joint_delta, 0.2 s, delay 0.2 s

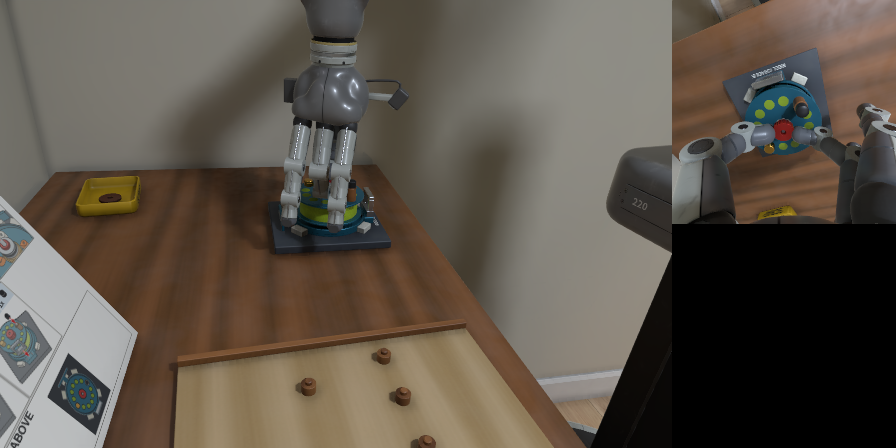R joints 80 34 49 115 -50 55 -86, 433 -310 867, 0 0 -100, 48 88 0, 20, tips 0 -23 157, 30 102 173, 0 20 159, -30 103 172. Torso joints 698. Base. Camera 639 310 1143, -30 -84 -46, -95 32 5

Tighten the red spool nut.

R434466411496589472913486t500516492i500494503m500474484r500492504 T499 B500500500
